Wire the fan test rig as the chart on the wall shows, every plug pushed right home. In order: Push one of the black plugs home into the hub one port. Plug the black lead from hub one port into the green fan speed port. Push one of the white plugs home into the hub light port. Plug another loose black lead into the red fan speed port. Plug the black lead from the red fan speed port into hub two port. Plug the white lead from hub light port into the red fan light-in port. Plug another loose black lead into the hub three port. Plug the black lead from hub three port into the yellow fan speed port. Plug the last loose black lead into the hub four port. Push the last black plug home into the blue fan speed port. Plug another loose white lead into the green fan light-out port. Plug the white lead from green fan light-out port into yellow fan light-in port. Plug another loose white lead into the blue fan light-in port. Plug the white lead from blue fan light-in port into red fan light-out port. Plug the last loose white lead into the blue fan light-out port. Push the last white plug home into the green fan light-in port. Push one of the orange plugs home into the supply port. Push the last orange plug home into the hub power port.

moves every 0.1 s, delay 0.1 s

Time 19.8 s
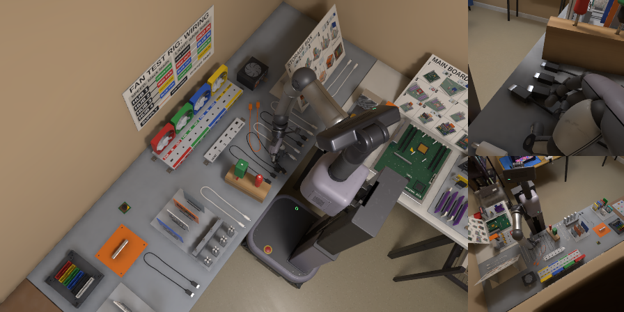C569 R572910408545578457430500428013t514522590i514559592m505536563r492534556e577804447

R487474510
R491482507r500500499
hold
R498495501
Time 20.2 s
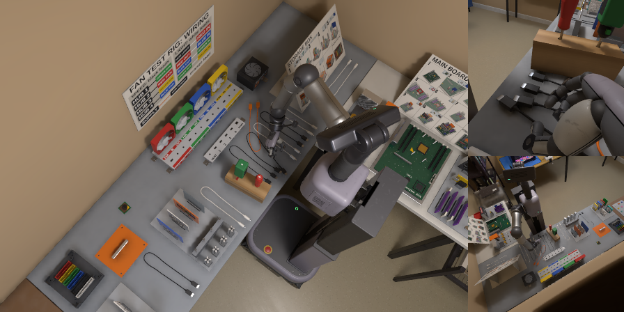C569 R567901412545578457430500428013t515522590i514557591m505536563r492534556e577796445

R499498499
hold
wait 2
R496500502501496501500
R493501505501493501500
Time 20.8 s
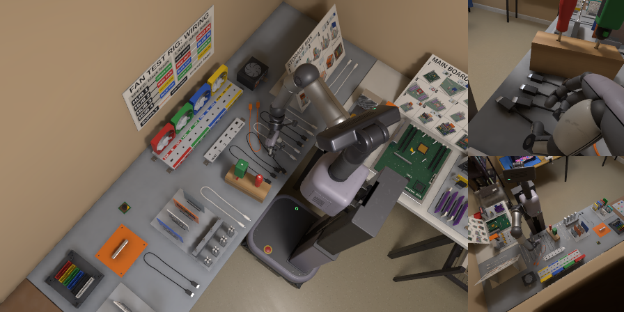C569 R567900412545578457431500428012t515522590i514557591m505536563r492534555e577795445

R493501505501493501500
hold
hold
hold
